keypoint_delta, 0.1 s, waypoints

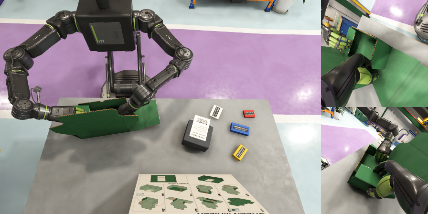R -384 788 353, 23 97 7, 97 -23 11, 57, tips 17 17 124, 21 87 125, 4 91 126, -12 87 122, -28 83 109. L -148 837 359, 9 94 -33, 98 -13 -11, 0, tips 15 -42 124, 20 -56 125, 5 -52 125, -12 -50 122, -27 -52 109. Base. Camera 1657, 1 89 46, 100 -2 0

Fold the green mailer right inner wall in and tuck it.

R502504499511496500484504496t499522495i500487500m500487498r500495500l500501500 L501510499508500502499502503t503473487i500514495m500507497r500500500l500498500 B500500500
